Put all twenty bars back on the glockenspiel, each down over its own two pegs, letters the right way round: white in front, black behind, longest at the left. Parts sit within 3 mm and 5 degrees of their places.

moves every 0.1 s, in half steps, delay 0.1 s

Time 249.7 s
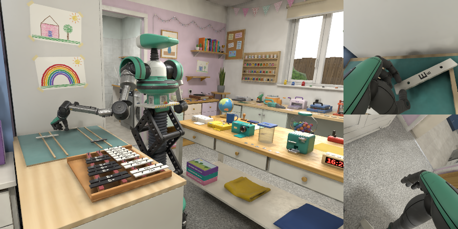C512 R452593749525597495426523563096t515488623i521606624m504606625r487607622l472604602e522574695 L326607594510596525593500463008t518470607i518439609m506455563r490457556l478458551e426562571

L498516500t500498499i501504499
Lt501500500i501500500r500501500l500500501
Lt500501500i500499500r501501501
Lt499502500i499498500
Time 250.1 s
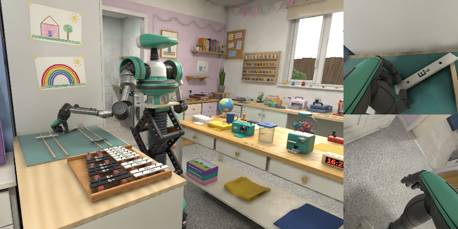C512 R452593749525597495426523563096t515488623i521606624m504606625r487607622l472604602e522574695 L326610594510596525593500463008t519470607i518439609m506455563r490457556l478458551e426562571

Lt499503500i499497500
Lt500504500i500497500
Lt499505500i499494499m500501504r500501502l501502502
L502500500t499502500m500502507r500503503l501501503
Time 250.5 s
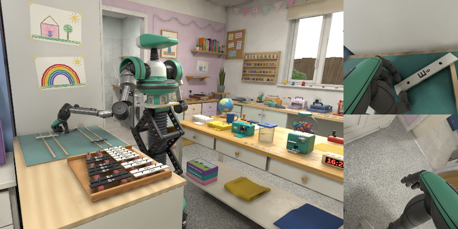C512 R452593749525597495426523563096t515488623i521606624m504606625r487607622l472604602e522574695 L326610594510596525593500463014t518474607i518435609m506455563r491458557l478459552e425562571

Lm500502507r499501506l500500504
L500500500m500500506r499501504l500501503
Lm500499504r500501503l500500502
Lm500499503r500500502l500500502
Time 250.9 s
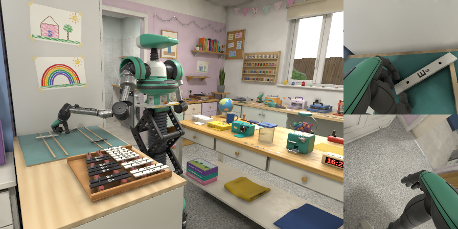C512 R452593749525597495426523563096t515488623i521606624m504606625r487607622l472604602e522574695 L326610594510596525593500463016t517475607i517431608m506457572r490460562l478460556e426562571

Lr500500502l501500502
Lr500500502
Lr500500502
L500492500l500500501
L500482500
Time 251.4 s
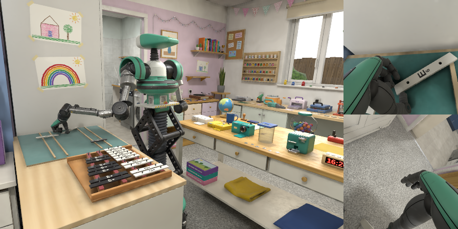C512 R452593749525597495426523563096t515488623i521606624m504606625r487607622l472604602e522574695 L326610594510596525593500463017t517475607i517431608m506456574r490460566l479460558e426562571

L498462498500502500500l500501501
L496438491498506500500
L489428475498514500500
L478432455498524502500
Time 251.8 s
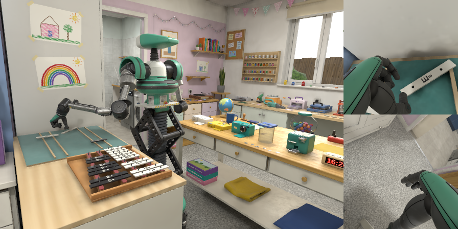C512 R452593749525597495426523563096t515488623i521606624m504606625r487607622l472604602e522574695 L325598592511597523591499459017t517475607i517431608m506456574r490460566l478461559e423559567

L469450439498532502500
L464472434498534502500
L465492432496536501500
L465506432495536503500
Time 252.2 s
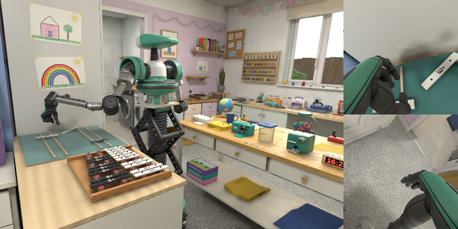C512 R452593749525597495426523563096t515488623i521606624m504606625r487607622l472604602e522574695 L318592578515597518578499437017t517475607i517431608m506456574r490460566l478461559e409550563

L466522436497532504500
L470540445497528504500
L481544462497520504500
L492538480
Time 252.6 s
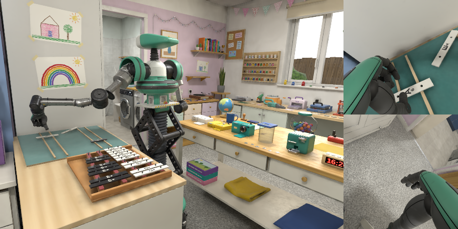C512 R452593749525597495426523563096t515488623i521606624m504606625r487607622l472604602e522574695 L312599566517598514563500422017t517475607i517431608m506456574r490460566l478461559e394542564

L498524491
L500510498
hold
hold
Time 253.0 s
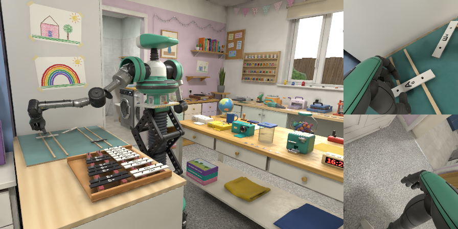C512 R452593749525597495426523563096t515488623i521606624m504606625r487607622l472604602e522574695 L312602565516598513563500422017t517475607i517431608m506456574r490460566l478461559e393542565

hold
L503506505
L506512511
L509520518
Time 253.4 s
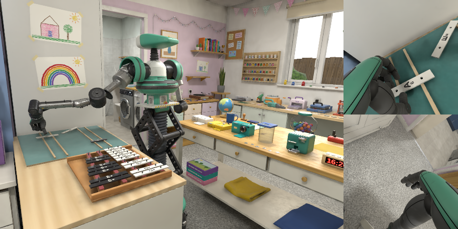C512 R452593749525597495426523563096t515488623i521606624m504606625r487607622l472604602e522574695 L312603566516598513563500422017t517475607i517431608m506456574r490460566l478461559e394543566

L510526520
L507526514
L503518505
L502510500
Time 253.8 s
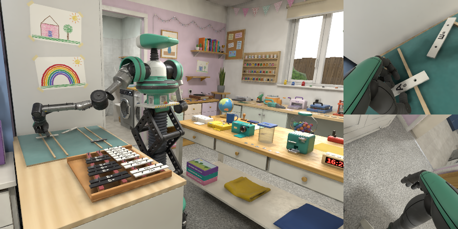C512 R452593749525597495426523563096t515488623i521606624m504606625r487607622l472604602e522574695 L314608569516598513563500422017t517475607i517431608m506456574r490460566l478461559e396546567

L500504500
hold
Lt500497500i500503500
Lt501495500i501505500
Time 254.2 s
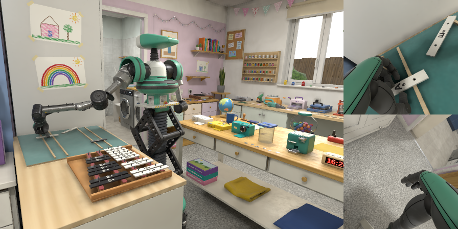C512 R452593749525597495426523563096t515488623i521606624m504606625r487607622l472604602e522574695 L314609569516598513563500422016t517475607i517431608m506456574r490460566l478461559e395546567

Li501505500
Li501505500
Li501505500
Lt499498500i500505500
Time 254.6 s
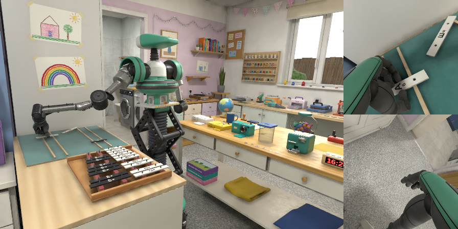C512 R452593749525597495426523563096t515488623i521606624m504606625r487607622l472604602e522574695 L314609569516598513563500422008t518470607i518438608m506456574r490460566l478461559e395546567

Li500501499
Lt500498498i500503498
Lt500497497i501504497m500500498r500499498l500499498
Lt501496497i501506497m500500497r500500497l501500497
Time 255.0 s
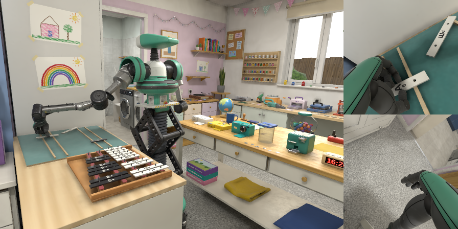C512 R452593749525597495426523563096t515488623i521606624m504606625r487607622l472604602e522574695 L314609569516598513563500422008t518470607i518438608m506456574r490460565l478461559e395546567

Lt500495498i501507498m500500497r500500497l501500497
Lt500495497i501508497m500500497r500500497l501500498
Lt500494497m500500497r500500497l500499498
Lt500493496i501509496m500500497l500499498
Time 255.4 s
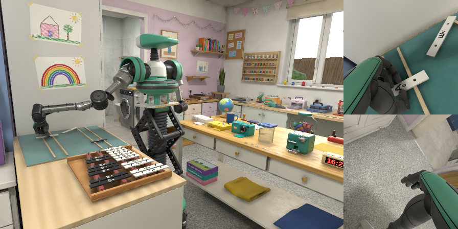C512 R452593749525597495426523563096t515488623i521606624m504606625r487607622l472604602e522574695 L314609569516598513563500422007t518470607i518438608m506456569r490460561l479460556e395546567

Lt500492496i502509496m500500497r500499498l500499498
hold
L502502500t500491495i502510495m500500497r500499498l500499498
hold
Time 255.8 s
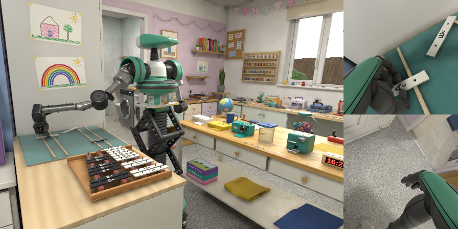C512 R452593749525597495426523563096t515488623i521606624m504606625r487607622l472604602e522574695 L314609569516598513563500422007t518470607i518438608m506456566r490459559l479459553e395546567

Li501511495m500499498r500499498l500499498
hold
hold
L500494500m500500499r499499498
L500482500
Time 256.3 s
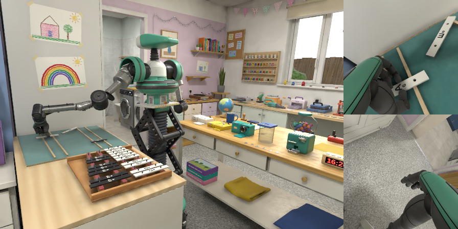C512 R452593749525597495426523563096t515488623i521606624m504606625r487607622l472604602e522574695 L314609569516598513563500422008t518470607i518438608m506455564r490458557l478458551e396546567

L500462500
L502446500
L502438500
L502440500
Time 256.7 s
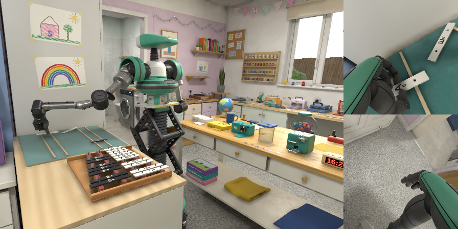C512 R452593749525597495426523563096t515488623i521606624m504606625r487607622l472604602e522574695 L314600569516598513563500422008t518470607i518438609m506455563r490457556l478458551e398545564

L500456500
L500474500
L500488500
hold
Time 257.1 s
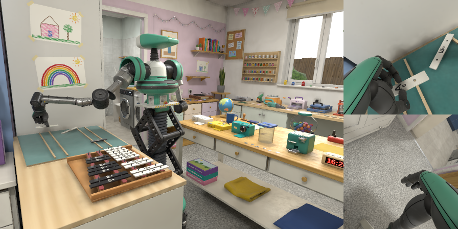C512 R452593749525597495426523563096t515488623i521606624m504606625r487607622l472604602e522574695 L314592569516598513563500422008t518470607i518438609m506455563r490457556l478458551e399544562

hold
B499500501
B495502508
L500498500 B488505522
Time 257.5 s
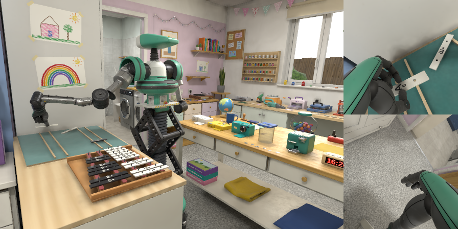C512 R451593749525597495425523563096t515488623i521606624m504606625r487607622l472604602e522574694 L315592567516598513564500423008t518470607i518438609m506455563r490457556l478458551e400544561

B479509538
B471512552
L505500493502500500500 B465513562
B462514568
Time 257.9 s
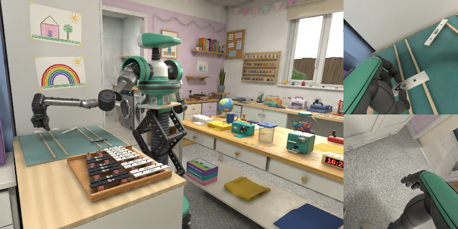C512 R443593733526597499417523551096t515488623i521606624m504606625r487607622l472604602e521574690 L335592534514598515574500433008t518470607i518438609m506455563r490457556l478458551e419544540

B461515569
B462514567
B466512560
B472511550
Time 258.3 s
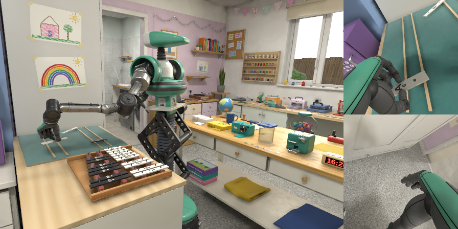C512 R437592711525597504409522534096t515488623i521606624m504606625r487607622l472604602e522574684 L370592494511598518586500449008t518470607i518438609m506455563r490457556l478458551e451544518

B480508536
L495498503 B489505520
hold
hold
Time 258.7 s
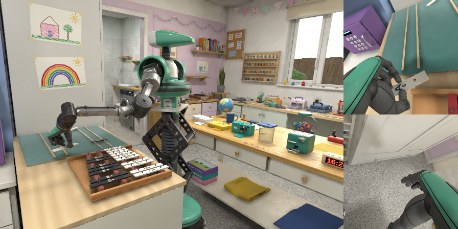C512 R436592703525597506407522528096t515488623i521606624m504606625r487607622l472604602e522574682 L384591482509598519589501455008t518470607i518438609m506455563r490457556l478458551e463544511

hold
hold
hold
hold
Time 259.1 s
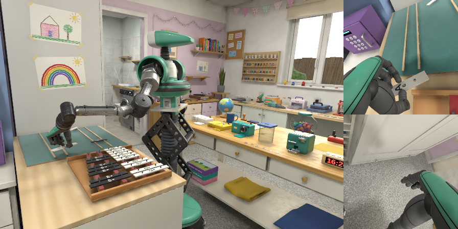C512 R436593703525597506407523528096t515488623i521606624m504606625r487607622l472604602e522574682 L383591482510598519589500455008t518470607i518438609m506455563r490457556l478458551e463544511

hold
hold
L510498500500502500500i502511493
L527498499500504500500
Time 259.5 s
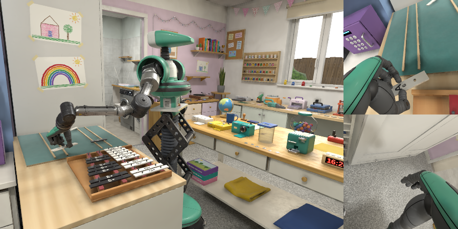C512 R435593703525597506407523528096t515488623i521606624m504606625r487607622l472604602e522574682 L384591483510598519589500454008t518470607i518438609m506455563r490457556l478458551e463544511

L549500498500508500500
L572502498500512500500
L588500497500516500500
L597500495500516498500
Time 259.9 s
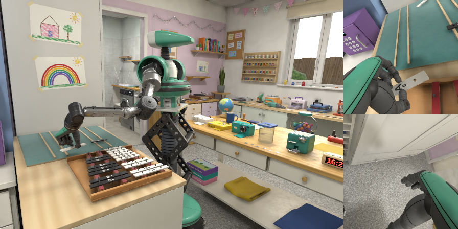C512 R435593703525597506407523528096t515488623i521606624m504606625r487607622l472604602e522574682 L398591482511598518585500447008t518470607i518439608m506455563r490457556l478458551e473546512

L601500496500518498500
L603500496502518498500
L603500496502518498500
L603500496500518498500e565482503
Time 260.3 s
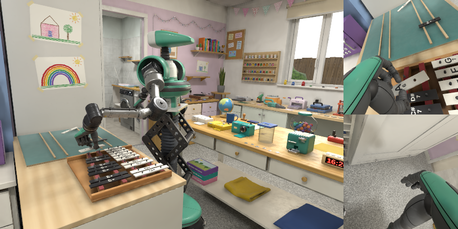C512 R435593703525597506407523528096t515488623i521606624m504606625r487607622l472604602e522574682 L420591481513598517578500437008t518470607i518439608m506455563r490457556l478458551e486547515

L600500498500518498500e567470499
L601500496503518496500e560474506
L601502496502518498500
L599502495500516498500
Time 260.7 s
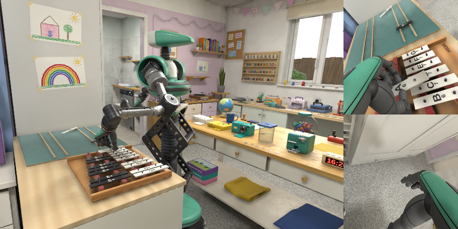C512 R436593703525597506407523528096t515488623i521606624m504606625r487607622l472604602e522574682 L440591480516598515570500429008t518470607i518439608m506455563r490457556l478458551e497543515

L593504496500516498500
L580506496500514498500
L554510496502510498500
L529512498
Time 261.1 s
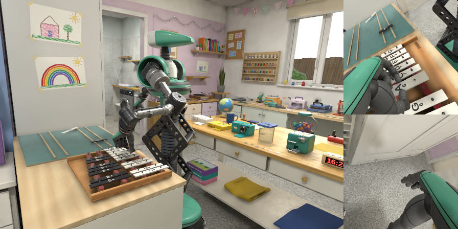C512 R436593703525597506407523528096t515488623i521606624m504606625r487607622l472604602e522574682 L459592479517598514562500421008t518470607i518439608m506455563r490457556l478458551e507541519

L512508500500502498500
hold
hold
L496508501500502500500
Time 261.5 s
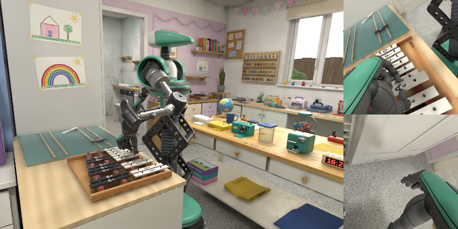C512 R435593703525597506407523528096t515488623i521606624m504606625r487607622l472604602e522574682 L461593479518597514561500421008t518470607i518439608m506455563r490457556l478458551e507541519

L492518500
L492518500500502498500
L494512501
L498510502
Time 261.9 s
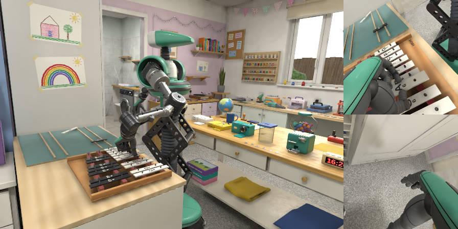C512 R435593703525597506407523528096t515488623i521606624m504606625r487607622l472604602e522574682 L460597479519597514560499420008t518470607i518439608m506455563r490457556l478458551e505542519

L500508500
L500508500
L500510500
L500510500
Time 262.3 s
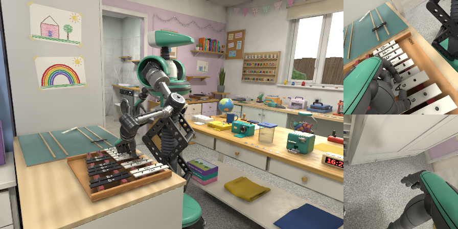C512 R436593703525597506407523528096t515488623i521606624m504606625r487607622l472604602e522574682 L460599479519597514559499420008t518470607i518439608m506455563r490457556l478458551e505542519

L500510500
L500508500
L500506500t500493497i502508496
Lt500498499i501503499
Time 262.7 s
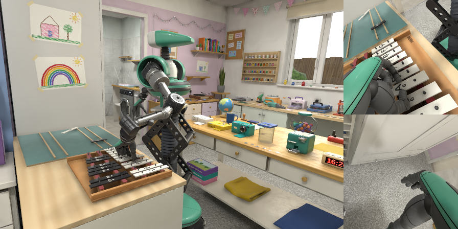C512 R435593703525597506407523528096t515488623i521606624m504606625r487607622l472604602e522574682 L460601479519597514560499420008t518470607i518439608m506455563r490457556l478458551e504543519

Lt500501500i500499500
L500500500t500502500i499498500
Lt500503500i499497500
Lt499505500i499494500m500501504r500502502l500501501
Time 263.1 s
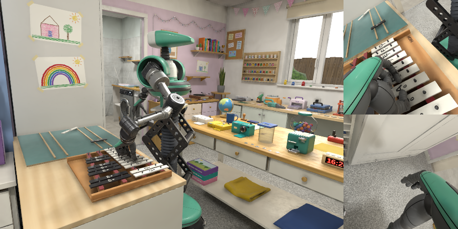C512 R435593703525597506407523528096t515488623i521606624m504606625r487607622l472604602e522574682 L460601479519597514560499420011t518472607i518437608m506455563r490457556l478458551e504543519

Lt499502499m500501507r500502506l500500503
Lm500501507r500500505l500501504
Lm500500506r500500503l501503504
Lm500500504r500500502l501502504
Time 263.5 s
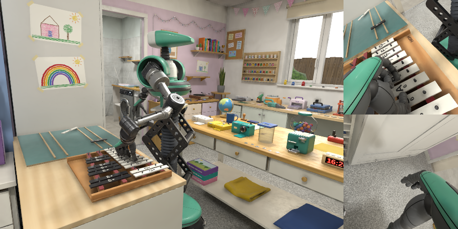C512 R435593703525597506407523528096t515488623i521606624m504606625r487607622l472604602e522574682 L460601479519597514560499420015t517474607i517432608m506457571r490459561l478460555e504543519

Li500500499r500500502l501501504
Lr500500502
Lm500500501r500500502
L500498500t500501500i500499500r500500502
L500488502
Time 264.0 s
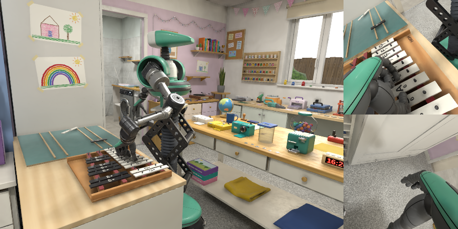C512 R435593703525597506407523528096t515488623i521606624m504606625r487607622l472604602e522574682 L460601479519597514560499420015t517474606i517432607m506457574r490459564l479461559e504543519

L497474505r500501501
L482460519500498500500
L462454537500494500500
L444464556502492500500
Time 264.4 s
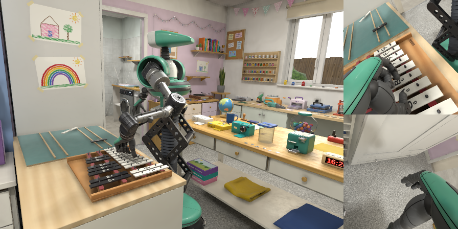C512 R436593703525597506407523528096t515488623i521606624m504606625r487607622l472604602e522574682 L457595482519597513560499420016t517475606i517431608m506457574r490460566l479461559e506543520

L431480568502490500500
L424492574502488500500e498522518
L424498574502488500500
L424500574502488500500
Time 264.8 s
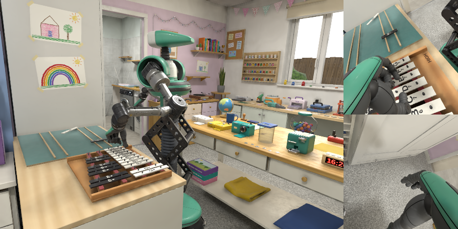C512 R435593703525597506407523528096t515488623i521606624m504606625r487607622l472604602e522574682 L442591497518597515566499425016t517475606i517431608m506457574r490460566l479461559e506547524

L424500574502488500500
L424500574502488500500
L422498574500488500500
L422498574500488502500
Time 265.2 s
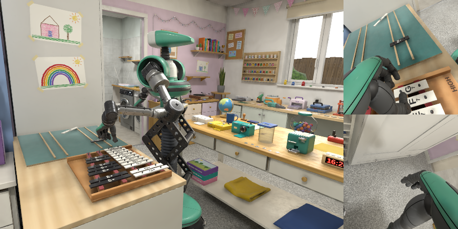C512 R435593703525597506407523528096t515488623i521606624m504606625r487607622l472604602e522574682 L425591513517597518572499431016t517475606i517431608m506457574r490460566l479461559e501553526

L424498574502488502500
L424500574502488500500
L424500574502490500500
L422498572500490502500
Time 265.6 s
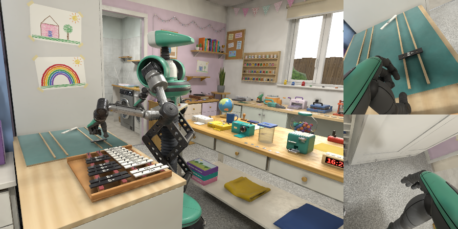C512 R436593703525597506407523528096t515488623i521606624m504606625r487607622l472604602e522574682 L408591529516597519578499437016t517475606i517431608m506457574r490460566l479461559e493557526

L422498572500488502500
L424498574502488502500
L424500574502488500500
L422500572500488500500
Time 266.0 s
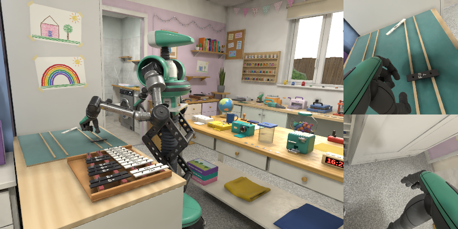C512 R435593703525597506407523528096t515488623i521606624m504606625r487607622l472604602e522574682 L391591545514597521583500444016t517475606i517431608m506457574r490460566l479461559e482560526

L423500570500488502500
L422500572502488502500e433516519
L422500572502488502500e430516525
L422500572500488502500e427512526
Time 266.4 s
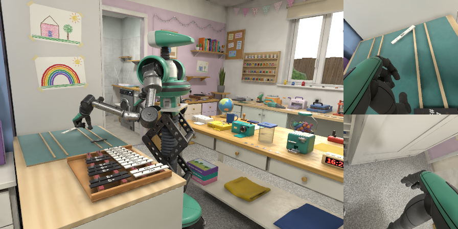C512 R435593703525597506407523528096t515488623i521606624m504606625r487607622l472604602e522574682 L374591561513597523587500451016t517475606i517431608m506457574r490460566l479461559e467563529

L422500572500488500500e427510530
L422500572500486500500e427508538
L422500572500486502500
L422500572502488502500
